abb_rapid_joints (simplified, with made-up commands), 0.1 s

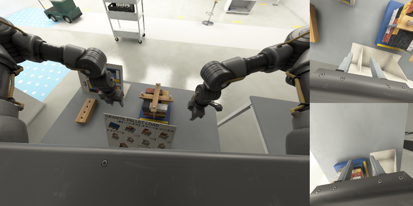R joints 96 28 -115 131 -69 -11 106, 380 -198 257, 0 0 -100, -99 11 0, 50. L joints 100 34 -117 125 -68 -6 -8, 421 239 270, 1 0 -100, -11 -99 0, 50. Torso joints 919. Base. Camera 118 4 799, 52 2 -86, 4 -100 0
T_ROB_R: MoveAbsJ [95.9,28.1,-115.3,131.3,-69.2,-10.7,106.2], v10, fine, tool0;
T_ROB_R: g_MoveTo 50.3;
T_ROB_L: MoveAbsJ [100.0,34.4,-117.2,125.1,-67.7,-5.6,-8.5], v10, fine, tool0;
T_ROB_L: g_MoveTo 50.3;
Set_torso [918.9];
Set_base [0.0,0.0,0.0];

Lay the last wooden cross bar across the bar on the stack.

T_ROB_R: MoveAbsJ [96.0,28.1,-115.3,131.3,-69.3,-10.7,106.2], v10, fine, tool0;
T_ROB_L: MoveAbsJ [100.0,34.6,-117.3,125.2,-67.8,-5.6,-8.6], v30, fine, tool0;
Set_base [0.2,0.0,0.0];
